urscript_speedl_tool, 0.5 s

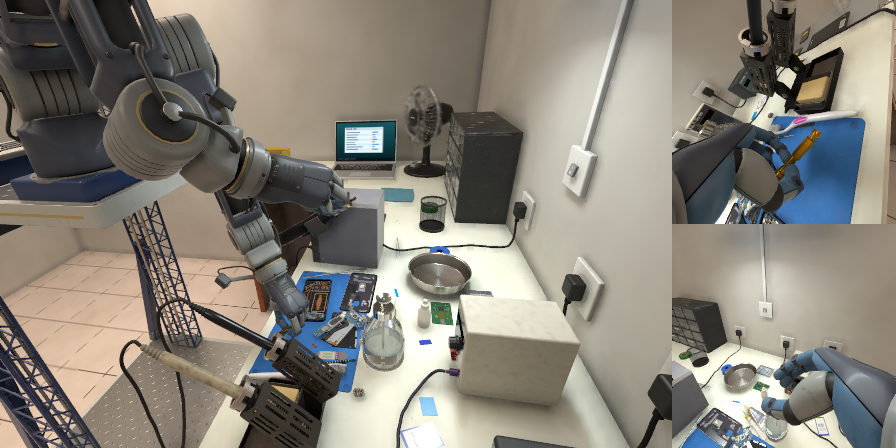R -34 170 418, 13 69 71, 98 1 -19, 24, tips 13 21 104, 20 58 105, 5 58 105, -9 34 55. L -119 479 482, 0 100 -1, -73 1 68, 1, tips 16 -27 90, 17 -44 92, 5 -38 53, -9 -36 47. Camera 516, -3 45 89, 100 6 0

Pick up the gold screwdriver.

speedl(in_tool([0.016, 0.000, 0.051, 0.00, 0.00, 0.00]), a=5) # right
rq_move(178) # right
set_thumb([0.000, 0.000, 0.000]) # right
set_index([0.000, 0.000, 0.000]) # right
set_middle([0.000, 0.000, 0.000]) # right
set_ring([0.000, 0.000, 0.000]) # right
speedl(in_tool([-0.085, -0.025, -0.201, 0.15, 0.51, -0.35]), a=5) # left
rq_move(255) # left
set_thumb([0.000, 0.000, 0.000]) # left
set_index([0.000, 0.000, 0.000]) # left
set_middle([0.000, 0.000, 0.000]) # left
set_ring([0.000, 0.000, 0.000]) # left
